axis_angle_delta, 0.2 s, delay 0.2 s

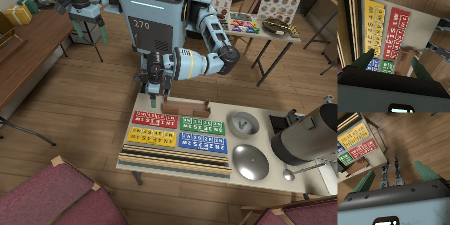R 407 -140 451, 1 0 -100, 0 -100 0, 110. L 451 161 224, 2 -1 -100, -98 -20 -1, 102. Base. Camera 923 343 833, -55 -12 -83, -30 95 6

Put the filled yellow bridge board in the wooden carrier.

right position: 0.2 0.0 -0.2; rotation: -0.13 0.99 0.07 0.7
left position: -0.1 0.0 -0.3; rotation: -0.12 0.99 0.03 0.8
